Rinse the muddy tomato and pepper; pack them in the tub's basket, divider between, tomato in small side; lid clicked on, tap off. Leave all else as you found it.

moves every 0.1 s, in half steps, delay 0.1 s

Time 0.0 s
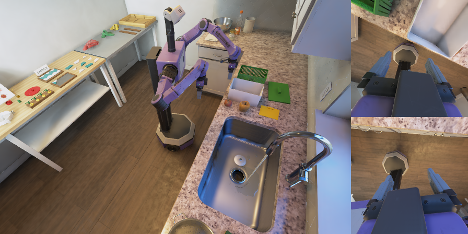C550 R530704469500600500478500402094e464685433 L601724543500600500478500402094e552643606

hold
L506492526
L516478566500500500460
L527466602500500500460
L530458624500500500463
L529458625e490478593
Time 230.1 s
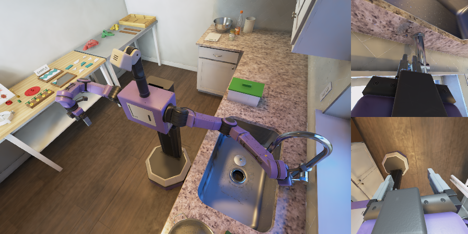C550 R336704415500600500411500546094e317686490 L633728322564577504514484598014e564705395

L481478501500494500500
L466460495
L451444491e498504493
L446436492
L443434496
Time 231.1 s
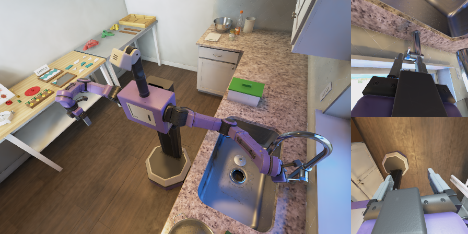C550 R335704416500600500411500546094e317686490 L619712321564577506511484598036e564704392

hold
hold
hold
hold
hold
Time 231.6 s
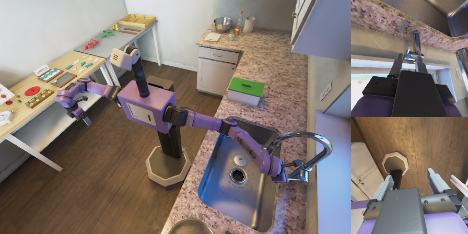C550 R335704416500600500411500546094e317686490 L619712322564577506511484598036e564704392

hold
hold
L500500500
hold
hold
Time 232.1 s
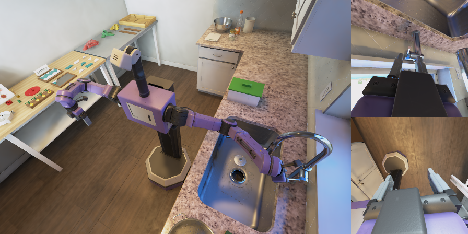C550 R335704416500600500411500546094e317686490 L619712322564577506511484598036e564704392

hold
hold
hold
hold
hold
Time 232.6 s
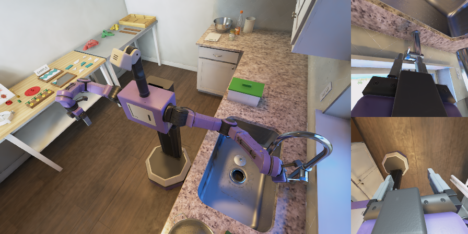C550 R335704416500600500411500546094e317686490 L619712322564577506511484598036e564704392

done
